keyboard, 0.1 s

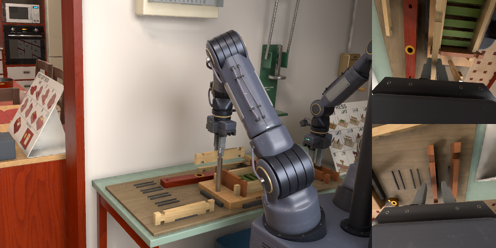R 530 533 1507, 0 100 0, 85 0 53, 33. L 137 451 1354, 0 100 0, 53 1 -85, 11. Base. Camera 1402, 1 25 97, 100 -5 0

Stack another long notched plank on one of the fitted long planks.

L> d19 w8 x11
